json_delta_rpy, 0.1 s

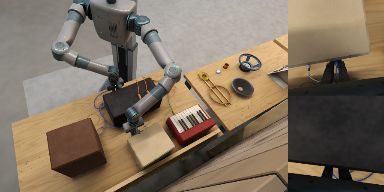R 443 205 50, 7 8 -99, 78 -63 1, 14. L 669 460 50, 7 9 -99, 79 -61 0, 13. Base. Camera 1040 597 1168, -52 -15 -84, -38 92 8

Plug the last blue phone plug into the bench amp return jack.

{"right": {"grip": 0.00}, "left": {"grip": 0.00}}
